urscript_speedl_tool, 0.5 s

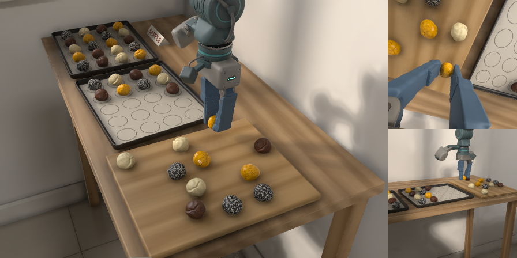R 40 498 713, 0 100 0, -48 0 88, 26. Camera 555, 0 59 80, 100 0 0

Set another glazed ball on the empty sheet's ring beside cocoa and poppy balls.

speedl(in_tool([0.037, 0.198, -0.049, 0.00, 0.00, 0.00]), a=5)
rq_move(190)
